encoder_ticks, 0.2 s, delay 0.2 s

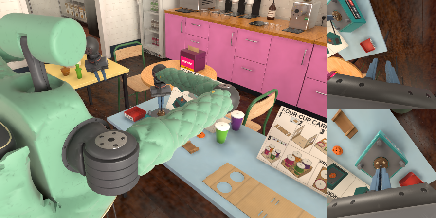R joints 86 6 -96 81 -94 83 -154, 781 216 181, 0 -1 -100, -76 64 -1, 4. L joints 126 85 -119 135 -100 87 -83, 568 454 361, 28 12 -95, -72 68 -13, 24. Torso joints 712. Base. Camera -211 -656 946, 65 56 -51, 65 -76 -1
3025,2111,957,2964,981,2994,292,4,3480,3012,700,3580,912,3043,1105,24,712,0,0,2048

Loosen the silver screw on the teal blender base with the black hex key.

3028,2113,959,2969,982,2993,278,0,3480,3010,699,3580,912,3042,1107,24,711,0,0,2048
